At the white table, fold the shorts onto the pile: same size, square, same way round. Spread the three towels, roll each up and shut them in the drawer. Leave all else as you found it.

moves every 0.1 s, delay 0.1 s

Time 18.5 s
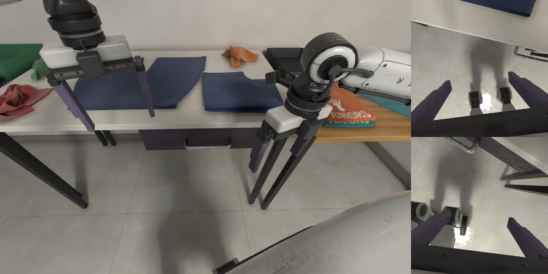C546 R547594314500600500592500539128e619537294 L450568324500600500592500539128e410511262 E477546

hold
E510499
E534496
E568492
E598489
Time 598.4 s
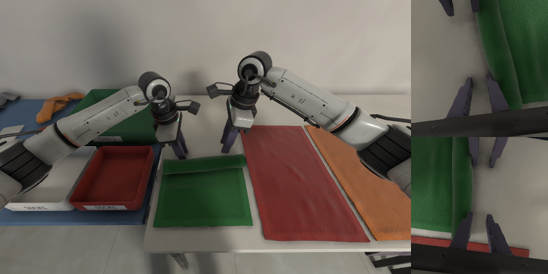C546 R516608338483599499500501600030e585559293 L482617335517598500501500400030e413565289 E500546

R500518499
R500516499
R500513499
R500507500
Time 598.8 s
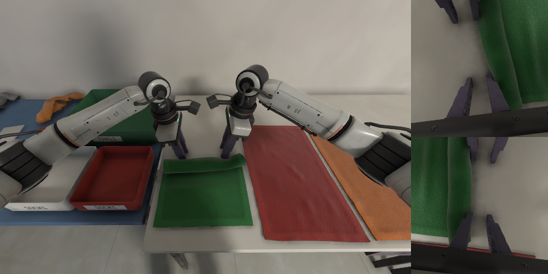C546 R516615338483599500500500600030e585562292 L482617335517598500501500400030e413565290 E500546

hold
hold
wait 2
L500500501
R500505502 L500500503 B498500500
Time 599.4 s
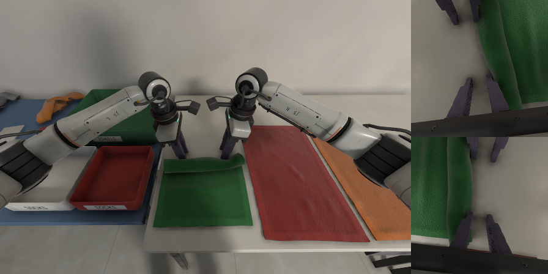C546 R516616338483599500500500600030e585563292 L482617336517598500501500400030e413565290 E500546

R500505505 L500500506 B495500500
R500504507 L500500508 B492500500
R500504509 L501500509 B490500500
R500504511 L500500511 B489500500
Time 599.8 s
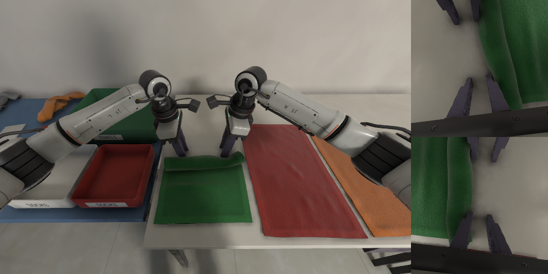C546 R516616341483599499500500600030e584562293 L482617338517598500501500400030e414564291 E500546

R500504512 L500500513 B488500500
R500504513 L500500514 B486500500
R501504515 L500500515 B485500500
R500504515 L500500515 B485500500
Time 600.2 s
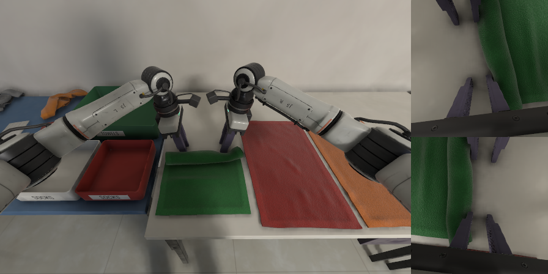C546 R516616346483598499500501600030e581561295 L482617344518598499500499400030e417563293 E500546

R500504515 L500501515 B485500500
R500504514 L500501515 B485500500
R500504513 L500500514 B486500500
R500504512 L500500513 B487500500
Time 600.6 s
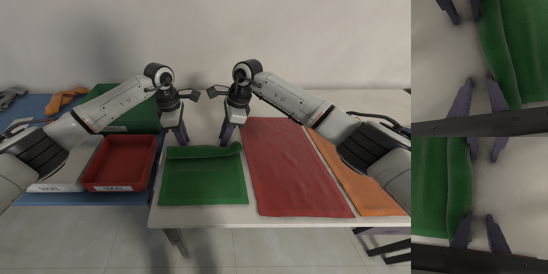C546 R516616353483598500500500600029e576559297 L482617350517598499500499400030e421561295 E500546

R500504511 L500500512 B489500500
R501504509 L500500510 B490500500
R500505506 L500500508 B492500500
R500504504 L500500505 B495500500
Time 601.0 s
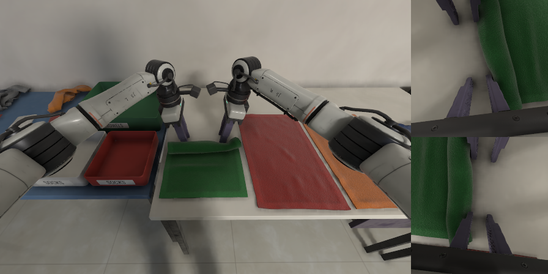C546 R516616357483598500500500600029e572557297 L482617355518598500501499400030e425559296 E500546

hold
L500501501
hold
hold
R500498501500500500500
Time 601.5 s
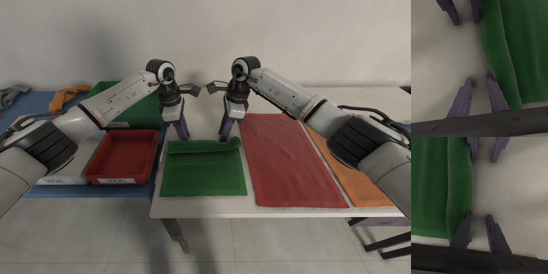C546 R516616358483599500500500600030e571556297 L482617356517598500500500400030e426559296 E500546

R500496502
R500496505
R500497508
R500499511
